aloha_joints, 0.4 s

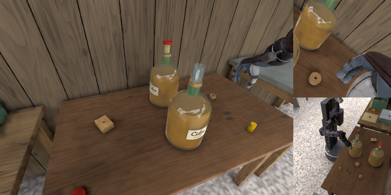R joints 146 78 -128 85 95 -71 6, 479 -459 987, 0 1 -100, 100 -3 0, 42, tips 13 12 105, 20 66 105, 5 66 105, -8 33 55, -18 33 50. Torso joints 509. Base. Head -13 37. Camera 135 -24 1245, 78 -18 -60, -23 -97 0
[2.552, 1.362, -2.240, 1.486, 1.659, -1.237, 0.110, 0.52, 0.013, 0.012, 0.105, 0.020, 0.066, 0.105, 0.005, 0.066, 0.105, -0.008, 0.033, 0.055, -0.018, 0.033, 0.050, 0.509, 0.000, 0.000, 0.000, -0.235, 0.643]

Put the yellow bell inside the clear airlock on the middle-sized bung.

[2.414, 1.463, -2.258, 1.327, 1.626, -1.094, -0.021, 0.52, 0.012, 0.012, 0.104, 0.020, 0.067, 0.105, 0.005, 0.067, 0.105, -0.008, 0.034, 0.055, -0.018, 0.033, 0.050, 0.509, 0.000, 0.000, 0.000, -0.235, 0.643]
